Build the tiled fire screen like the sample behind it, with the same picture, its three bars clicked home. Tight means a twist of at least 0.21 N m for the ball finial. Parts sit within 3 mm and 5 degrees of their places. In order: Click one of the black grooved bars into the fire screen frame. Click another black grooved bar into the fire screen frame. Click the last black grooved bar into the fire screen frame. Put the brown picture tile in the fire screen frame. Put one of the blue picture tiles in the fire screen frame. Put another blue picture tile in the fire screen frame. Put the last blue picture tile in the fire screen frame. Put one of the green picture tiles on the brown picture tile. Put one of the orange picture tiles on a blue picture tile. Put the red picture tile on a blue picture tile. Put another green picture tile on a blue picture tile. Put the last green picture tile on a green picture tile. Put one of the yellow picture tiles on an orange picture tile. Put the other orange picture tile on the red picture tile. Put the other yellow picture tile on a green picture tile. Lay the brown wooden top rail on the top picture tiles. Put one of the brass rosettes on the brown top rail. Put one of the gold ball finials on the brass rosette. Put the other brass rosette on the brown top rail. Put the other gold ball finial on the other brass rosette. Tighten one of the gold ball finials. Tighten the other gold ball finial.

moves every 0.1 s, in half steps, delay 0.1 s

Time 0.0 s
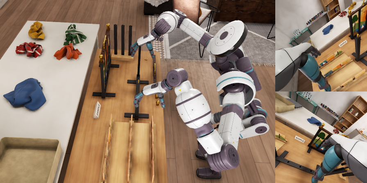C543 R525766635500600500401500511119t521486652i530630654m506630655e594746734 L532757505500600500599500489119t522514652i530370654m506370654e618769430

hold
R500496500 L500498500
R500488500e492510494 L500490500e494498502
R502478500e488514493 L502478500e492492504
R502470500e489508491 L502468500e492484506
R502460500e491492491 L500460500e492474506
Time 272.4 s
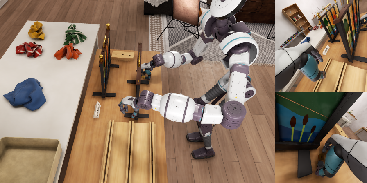C543 R533862692500600500420499560021t524529633i525588635m509554593e646838740 L505801528494600505576507435040t521472653i530412655m506411655e634744477

Ri500495500
Rt500502500i501495500
Ri501495500
Rt500502500i501495500
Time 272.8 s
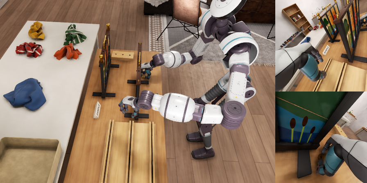C543 R533861693500600500420500560013t524534633i526581635m509554593e645838741 L505801528494600505576507435040t521472653i530412655m506411655e634744477

Rt500503500i500495500
Rt500503500i500495500
Rt500501500i501495500
Rt500502498i501497498m500500499
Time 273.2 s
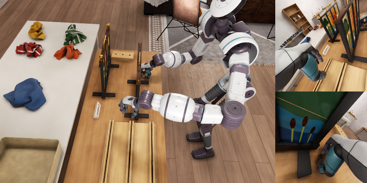C543 R533861693500600500420500560009t524536634i526576636m509554593e645838741 L505801528494600505576507435040t521472653i530412655m506411655e634744477

Rt500506497i501494496m500500497
Rt501509496i501492495m500499496
Rm500500496
Rt501510496i502490496m500500496
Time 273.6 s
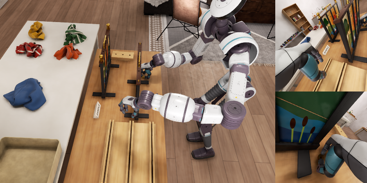C543 R533861692500600500420500560009t524536634i526576636m509554590e645838741 L505801528494600505576507435040t521472653i530412655m506411655e634744477

Rm500500496
Rm500500496
hold
R500494500m500500496
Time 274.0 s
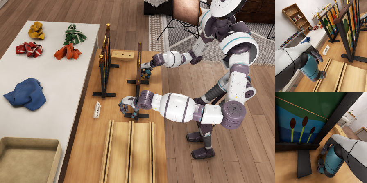C543 R533861692500600500420500560009t524536634i527575636m509554585e645838741 L505801528494600505576507435040t521472653i530412655m506411655e634744477

R500486500
R506478499
R516474501m500501498
R531470499
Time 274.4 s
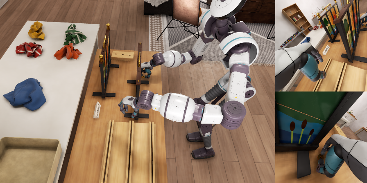C543 R533859692500600500420500560009t524536634i527575636m509554581e645838741 L505801528494600505576507435040t521472653i530412655m506411655e634744477

R545466499
R551462496500492500500m500501499e524492524
R548458492500480500500e518484539
R535458488500470500500e508478548
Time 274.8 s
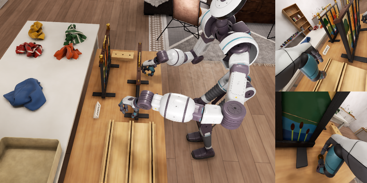C543 R541852692499600500419499558009t524536634i527575636m509555579e649838743 L505801528494600505576507435040t521472653i530412655m506411655e634744477

R521460485498464500500
R511464486498460498500
R507468485498458498500
R505468485500458500500
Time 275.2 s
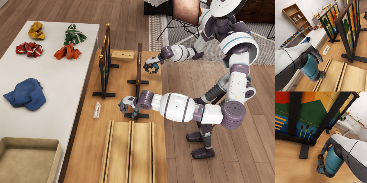C543 R546845689499600500407499538010t524536634i527575636m509556579e650833752 L505801528494600505576507435040t521472653i530412655m506411655e634744477

R505468485500458500500
R505468485498458500500e481466552
R505468485498458500500e479464551
R503468484498460500500e478462547
